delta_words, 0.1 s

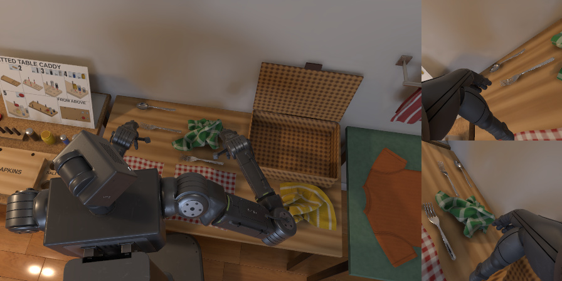R 64 1247 609, 0 100 0, -25 0 97, 81, tips 13 -10 103, 18 89 104, 3 90 105, -11 90 102, -24 88 86. L -299 1276 665, 0 100 0, 11 0 -99, 81, tips 13 10 103, 18 -89 104, 3 -90 105, -11 -90 102, -24 -88 86. Base. Camera 1420, 1 89 45, 100 -1 0

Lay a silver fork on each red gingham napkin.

R left 29 away 4 ccw 4 L right 0 tipaway 0 B507496480
